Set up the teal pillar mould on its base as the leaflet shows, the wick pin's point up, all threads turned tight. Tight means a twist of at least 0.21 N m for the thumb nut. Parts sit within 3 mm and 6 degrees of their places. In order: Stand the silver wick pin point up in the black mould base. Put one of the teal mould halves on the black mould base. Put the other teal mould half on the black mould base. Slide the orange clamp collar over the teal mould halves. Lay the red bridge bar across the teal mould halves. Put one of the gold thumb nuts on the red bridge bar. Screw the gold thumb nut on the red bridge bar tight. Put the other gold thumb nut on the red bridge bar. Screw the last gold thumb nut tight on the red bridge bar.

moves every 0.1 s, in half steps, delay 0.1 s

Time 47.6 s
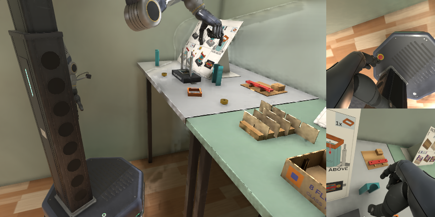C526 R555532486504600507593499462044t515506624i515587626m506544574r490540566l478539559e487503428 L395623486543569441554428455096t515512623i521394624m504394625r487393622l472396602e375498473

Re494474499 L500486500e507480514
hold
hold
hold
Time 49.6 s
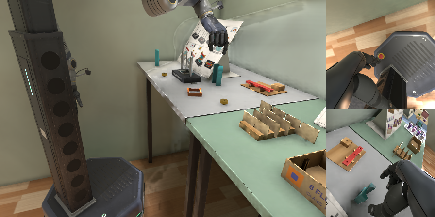C526 R563541480510599504543500410044t515506624i515587626m506544574r490540566l478539559e501492439 L395619486543569441554428455096t515512623i521394624m504394625r487393622l472396602e375493475

R508514493501528498500e523486517
R502504496
hold
R498498499500500500500
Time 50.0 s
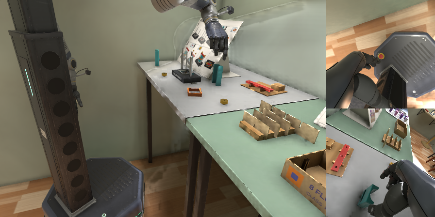C526 R566545479512599502519500402044t515506624i515587626m506544574r490540566l478539559e506489443 L395619486543569441554428455096t515512623i521394624m504394625r487393622l472396602e375493475

R498498499
R498500499
R500516500
R500532500500498500500
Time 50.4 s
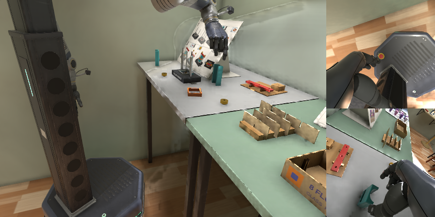C526 R566545479512599502519500402044t515506624i515587626m506544574r490540566l478539559e506489443 L395619486543569441554428455096t515512623i521394624m504394625r487393622l472396602e375493475

R500534500
R498532499
R498528499
R496526498
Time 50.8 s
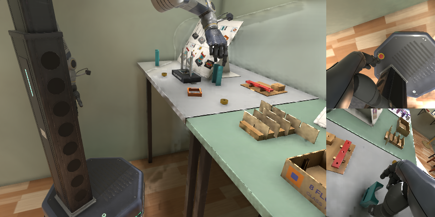C526 R566552479512599502520500402044t515506624i515587626m506544574r490540566l478539559e506489445 L395619486543569441554428455096t515512623i521394624m504394625r487393622l472396602e375493475

R498514499
R498504499
hold
Rt500503500i500498500
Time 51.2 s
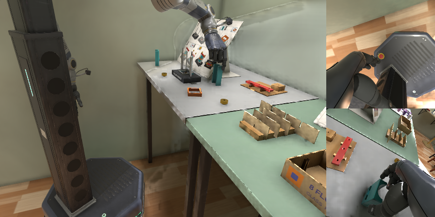C526 R566556479512599502520500402044t515506624i515587626m506544574r490540566l478539559e506489446 L395619486543569441554428455096t515512623i521394624m504394625r487393622l472396602e375493475

Rt500511500i500490500
Rt500511500
Rt500509500i500491500
Rt500504499i500496499
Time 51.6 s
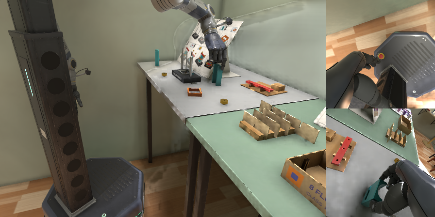C526 R566556479512599502520500402032t515515625i515579626m506544574r490540566l478539559e506489446 L395619486543569441554428455096t515512623i521394624m504394625r487393622l472396602e375493475

Rt501512498i501488498m500500497r500500498l501500498
Rt501520496i502480496r500500497
Rt501522496i502479496m500500497l501500497
Rt502524495i503476495m500500497r500500497
Rm500500497r500500497l501500498
Rm500500497l500500498
